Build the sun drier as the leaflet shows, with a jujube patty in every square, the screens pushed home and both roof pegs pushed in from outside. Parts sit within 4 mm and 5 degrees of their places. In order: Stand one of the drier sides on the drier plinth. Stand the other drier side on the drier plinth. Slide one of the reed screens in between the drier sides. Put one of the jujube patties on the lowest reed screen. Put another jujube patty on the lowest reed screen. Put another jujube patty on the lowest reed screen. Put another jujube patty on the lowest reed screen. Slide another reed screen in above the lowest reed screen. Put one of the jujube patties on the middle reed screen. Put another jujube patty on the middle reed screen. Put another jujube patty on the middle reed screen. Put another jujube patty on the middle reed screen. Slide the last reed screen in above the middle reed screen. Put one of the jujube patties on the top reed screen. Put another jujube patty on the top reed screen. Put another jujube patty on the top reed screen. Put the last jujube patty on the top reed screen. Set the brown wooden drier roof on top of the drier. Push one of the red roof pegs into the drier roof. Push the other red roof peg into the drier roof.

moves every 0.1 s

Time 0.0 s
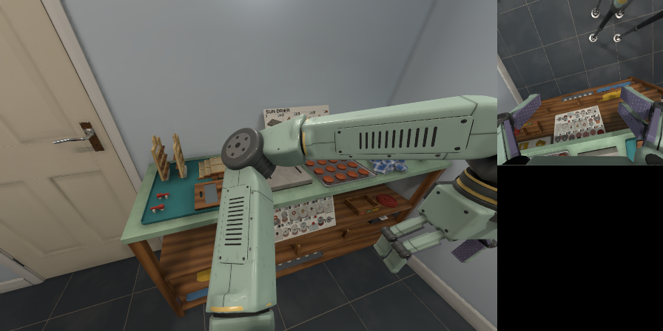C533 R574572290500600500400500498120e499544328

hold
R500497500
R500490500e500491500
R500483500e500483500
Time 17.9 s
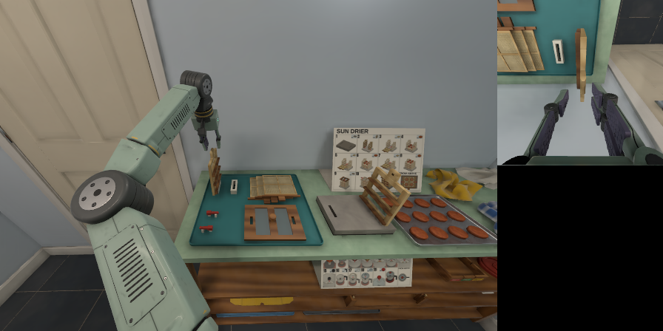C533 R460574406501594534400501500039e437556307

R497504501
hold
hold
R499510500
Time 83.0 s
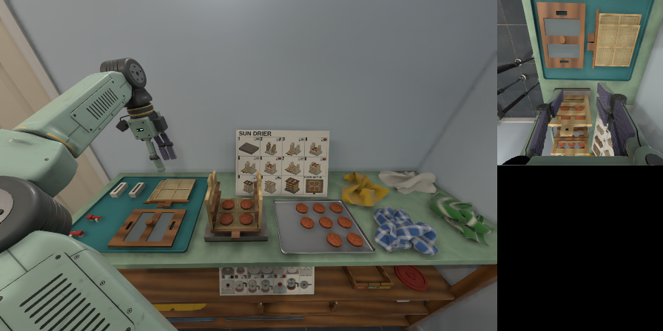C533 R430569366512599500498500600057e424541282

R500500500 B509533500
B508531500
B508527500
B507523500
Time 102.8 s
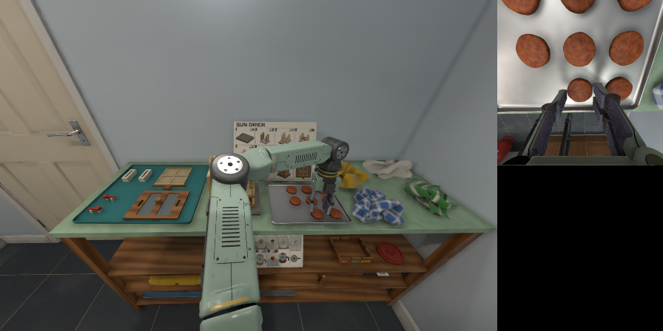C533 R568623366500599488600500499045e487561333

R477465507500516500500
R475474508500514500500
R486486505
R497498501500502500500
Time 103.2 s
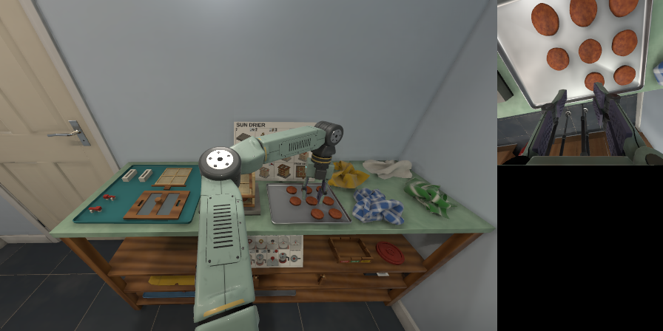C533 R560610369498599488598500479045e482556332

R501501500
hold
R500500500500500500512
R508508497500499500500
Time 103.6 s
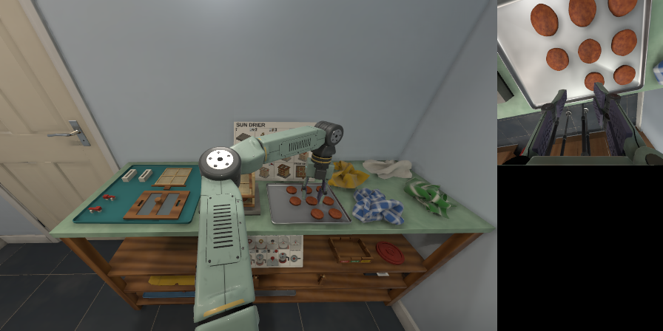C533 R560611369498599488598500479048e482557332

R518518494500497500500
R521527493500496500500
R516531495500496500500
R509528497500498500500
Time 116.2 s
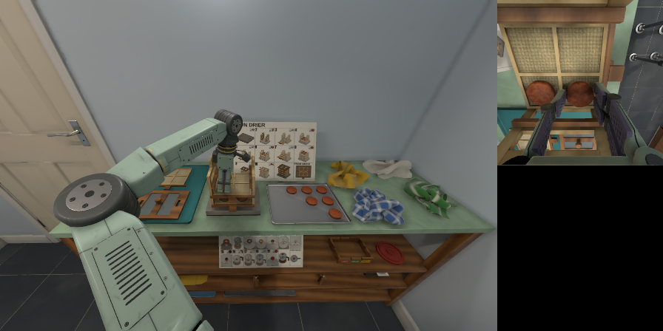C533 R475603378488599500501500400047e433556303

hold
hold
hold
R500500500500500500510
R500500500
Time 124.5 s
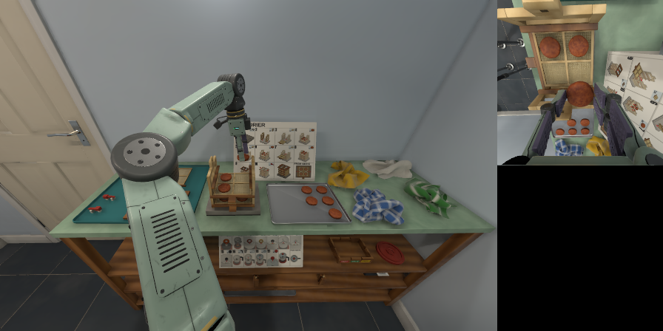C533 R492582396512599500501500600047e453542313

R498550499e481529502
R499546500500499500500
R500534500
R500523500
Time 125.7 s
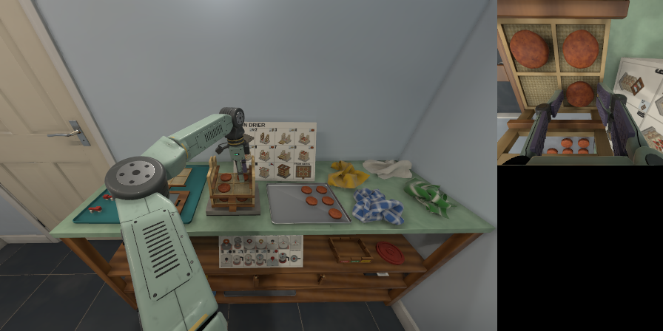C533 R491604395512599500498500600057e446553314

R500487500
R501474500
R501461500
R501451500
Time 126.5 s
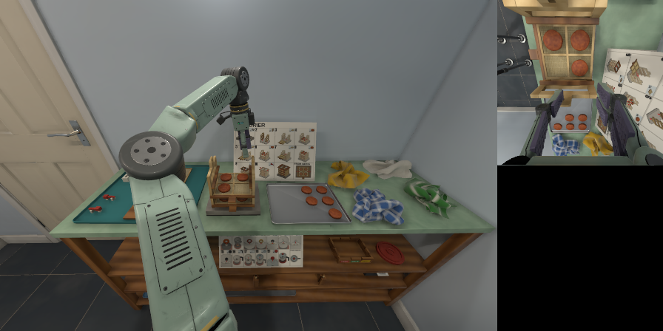C533 R497573396512599500498500600057e459540316

R546496503
R548516503
R546529504
R544533503
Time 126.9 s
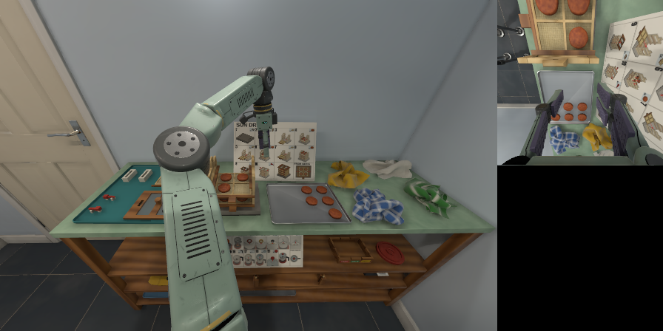C533 R515575397512599500498500600057e469541321

R543534503
R544535503
R544535503
R543534503
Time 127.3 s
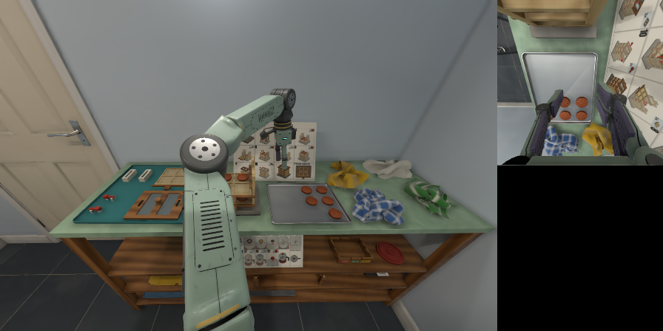C533 R536592399512599500498500600057e477547327

R542533503
R542533502
R543535503
R541533503
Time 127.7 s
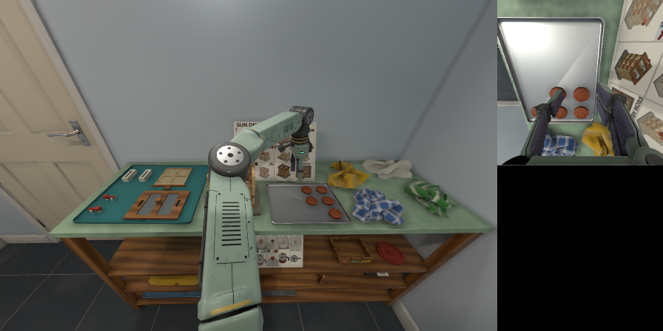C533 R555606400512599500498500600057e489555332

R537529502
R529522502
R515512501
R505504501
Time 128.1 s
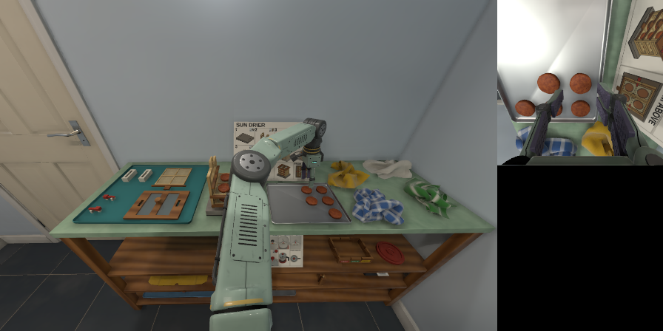C533 R567616401512599500498500600057e499560334

hold
hold
R500513499
R499526499
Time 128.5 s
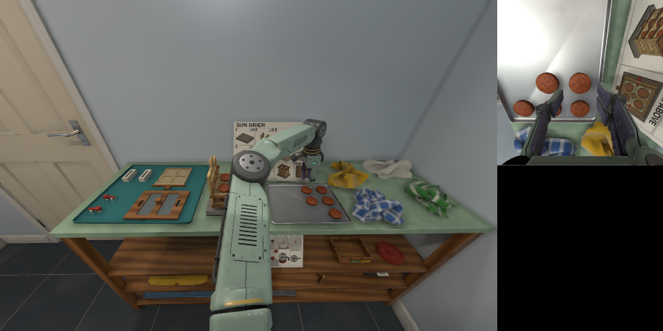C533 R567618401512599500498500600057e498561335

R499528500500501500500
R499521500
R500511500
hold
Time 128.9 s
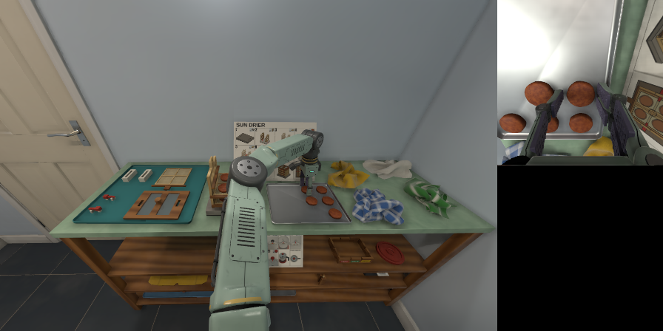C533 R567627401512599500499500600057e497565335

hold
hold
R500499500500500500488
hold
hold
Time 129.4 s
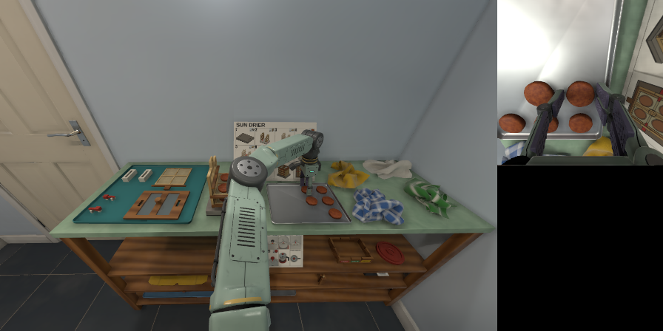C533 R567627401512599500499500600051e497565335

hold
hold
hold
R500493500500500500497
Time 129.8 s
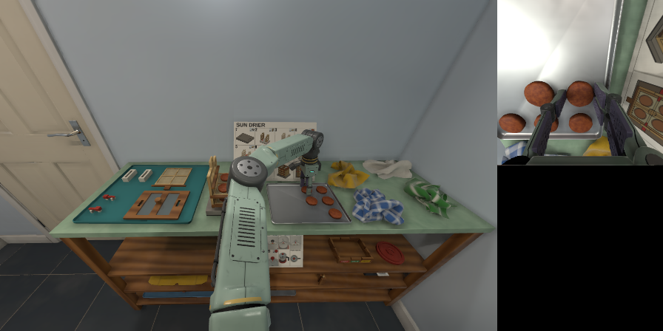C533 R567627401512599500499500600047e497565335

R499479500
R492467498
R479463493
R468463490
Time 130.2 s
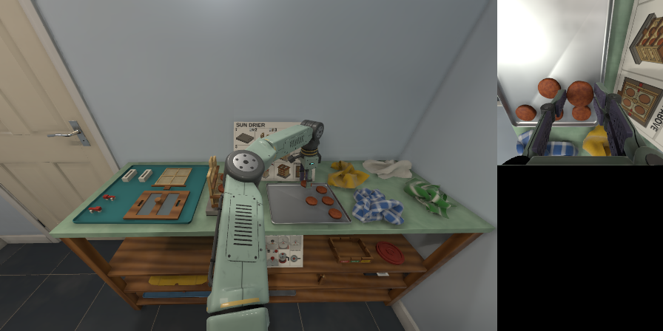C533 R563615400512599501499500600047e493559334

R462462489
R459462488
R459463488
R459464487
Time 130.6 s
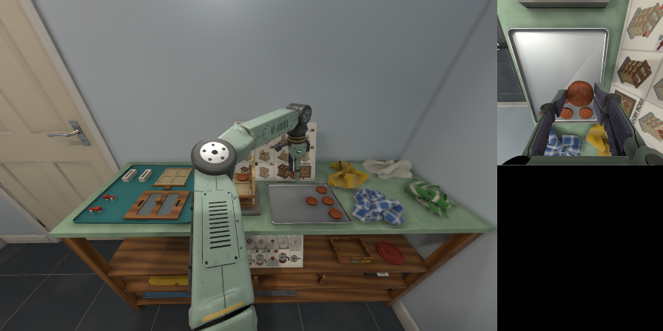C533 R546599395512599501499499600047e478549328

R458464487e468486484
R458463488e470495487
R458463488e473495486
R459465488499500500500e476490483
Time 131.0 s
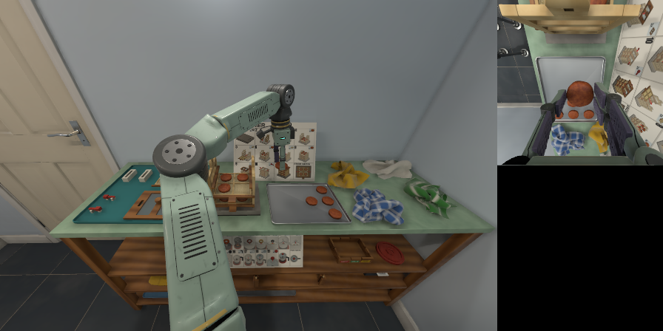C533 R528583389512599501499499600047e465545321

R457463487e478486481
R456465487
R456470487
R453481487
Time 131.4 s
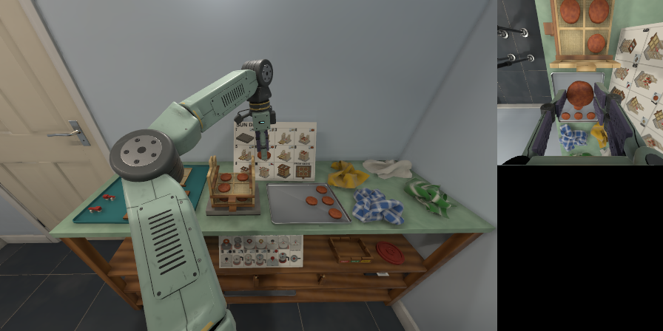C533 R512570384512599501499499600047e454539312

R453497486
R459517488
R472537492
R485551497
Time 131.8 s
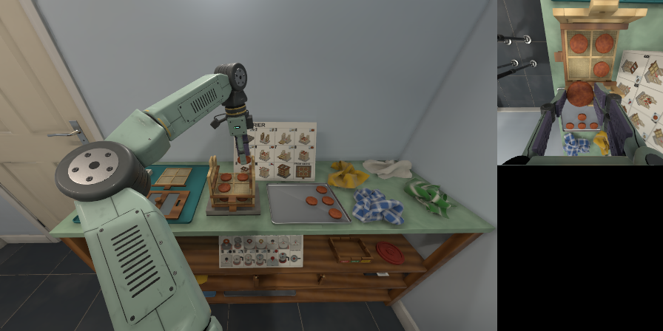C533 R493574378512599501499499600047e442542304

R494556499
R498553499
R500545499e489523501
R500535500
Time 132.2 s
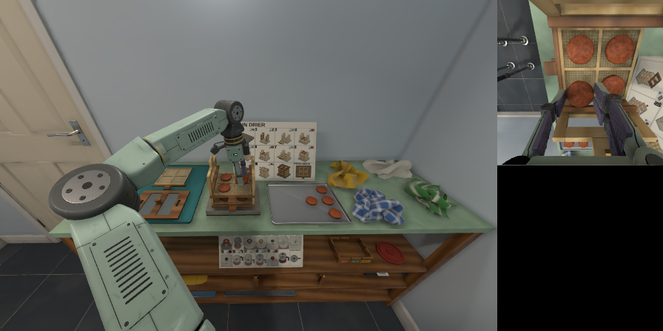C533 R491597378512599500499500600047e435552303

R500524501
R500514500
hold
hold
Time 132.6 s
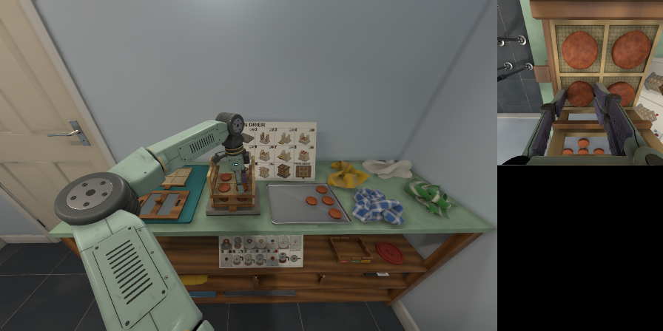C533 R491604378512599500499500600047e434555303

hold
R500500500500500500510
hold
hold
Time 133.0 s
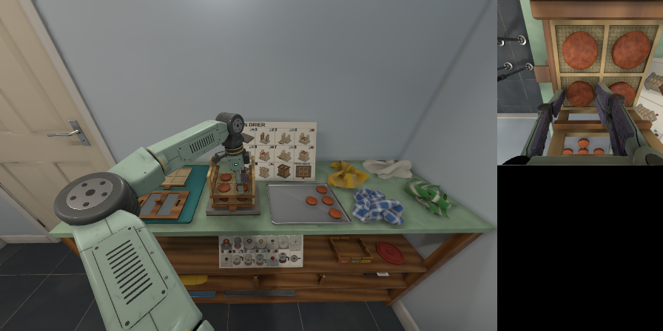C533 R491604378512599500499500600057e434555303

hold
R500493500
R500481500
R500467500
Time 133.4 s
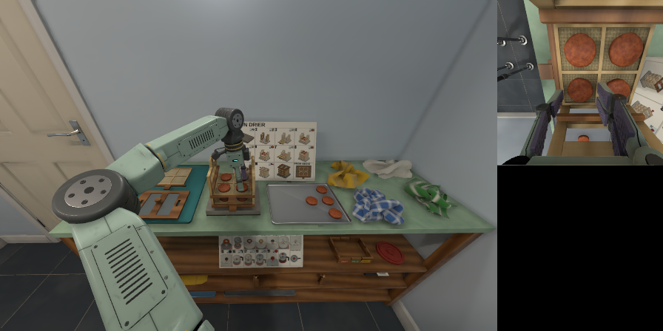C533 R491598378512599500499500600057e434553303

R499457500
R492457503500502500500
R481466508500506500500
R474474511500510501500
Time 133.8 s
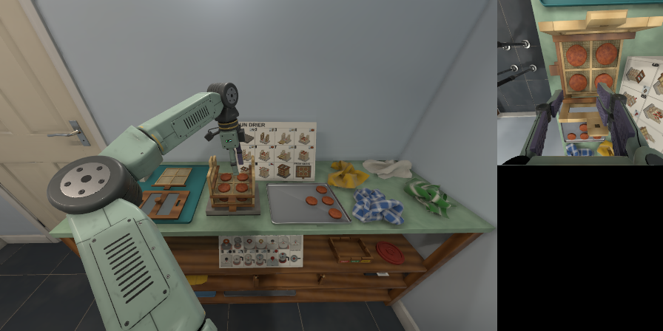C533 R486582380512599500505500600057e438546303

R471478513500515502500
R471481513500518502500
R470484512500519502500
R468487513501519502500
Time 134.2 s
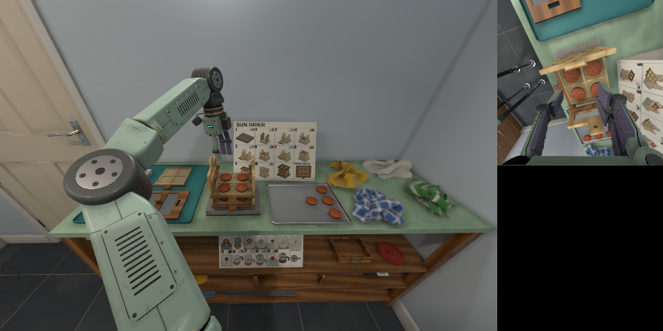C533 R473574385510599497531500595057e442545306

R467491514501519502500
R467497514501519502500
R467505514501519502500
R468512514501519502500
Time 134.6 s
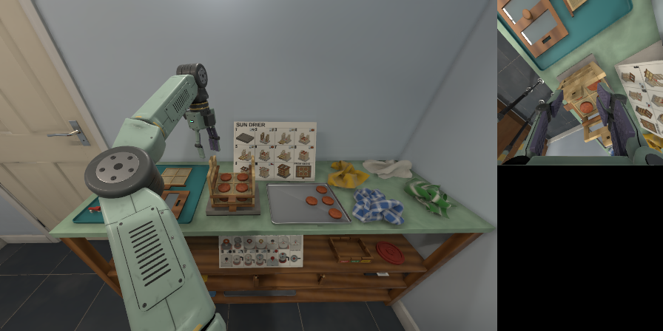C533 R459573391507600496556500583057e446545310

R469517514501519502500
R472521513502519502500
R475525511502519502500
R477529510502519502500
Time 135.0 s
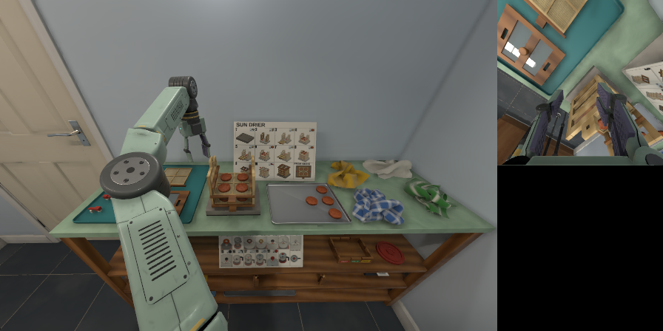C533 R447583396504600496578500563057e447550313

R481530509501519501500
R482532507501519501500
R485533507502519501500
R485533506502519501500
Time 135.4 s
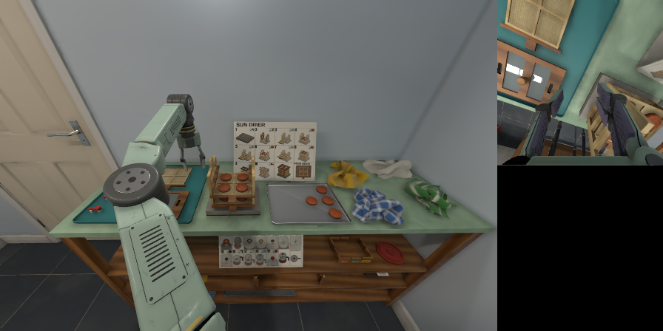C533 R440595399502600497591500542057e444557314

R485533506502518501500
R485533507502518501500
R486534507502519501500
R487531506502518500500
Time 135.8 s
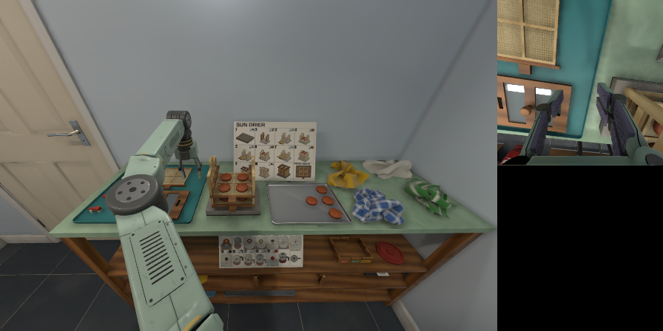C533 R434611402500600499599500511057e441564314

R488526505502515500500
R492516503501509500500
R497507501500504500500
hold
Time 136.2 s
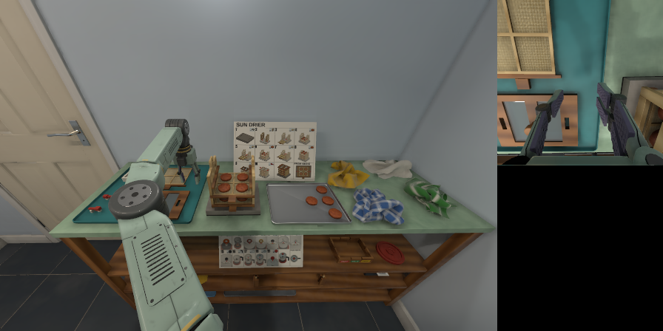C533 R431617403500600500600500500057e441568314

hold
hold
B502502500
B509508500
B520517500
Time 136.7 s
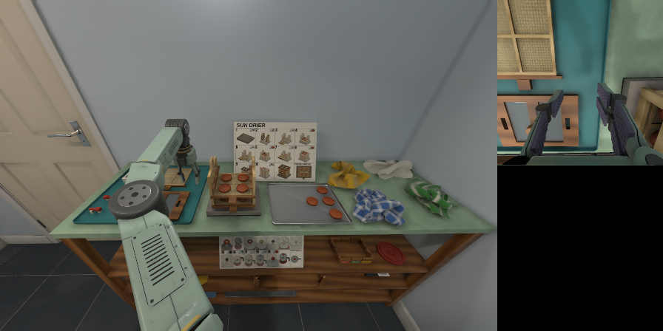C533 R431617403500600500600500500057e440568315

R499502502500500500500 B530525500
R499502501 B537532500
B541535500
B543537500
